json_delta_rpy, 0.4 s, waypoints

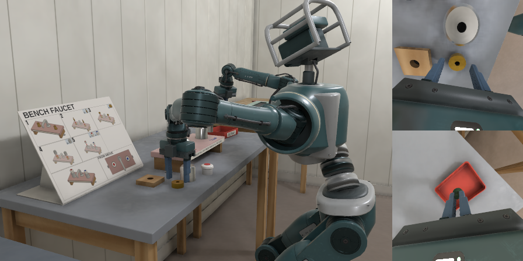R 534 -524 143, 22 -15 -97, -59 -81 -1, 9. L 387 258 34, -1 0 -100, -99 15 1, 59. Base. Camera -166 1305 434, 41 -89 -20, -91 -42 0

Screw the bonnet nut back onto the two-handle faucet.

{"right": {"position": {"x": 0.0, "y": 0.0, "z": 0.2}, "grip": 0.00}, "left": {"position": {"x": -0.5, "y": -0.2, "z": -19.3}, "rotation": {"roll": 0.0, "pitch": -0.1, "yaw": 0.0}, "grip": 0.16}, "base": {"forward": -0.1, "left": 0.0, "turn_left": 0.0}}
